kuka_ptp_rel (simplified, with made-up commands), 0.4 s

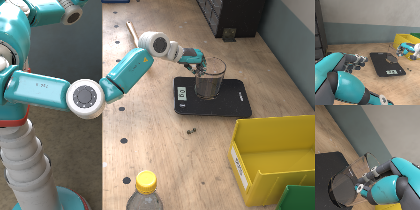R joints 82 20 -48 68 32 -64 30, 549 -96 119, 38 4 -92, 92 9 39, 0, tips 11 23 82, 12 33 82, 3 32 81, -9 30 81, -18 37 72. L joints 62 46 -5 105 87 -84 61, 381 148 221, 2 -87 -50, -100 -2 -1, 63, tips 10 8 81, 14 -69 82, 3 -70 83, -8 -70 80, -19 -69 68. Torso joints 304. Camera 302 -754 612, 16 72 -67, 98 -17 5

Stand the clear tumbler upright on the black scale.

R: PTP_REL {A1 1.40, A2 -3.27, A3 -0.62, A4 -5.38, A5 -0.17, A6 2.30, A7 -1.57}
L: PTP_REL {A1 -0.01, A2 0.02, A3 0.02, A4 0.06, A5 0.01, A6 0.00, A7 0.04}
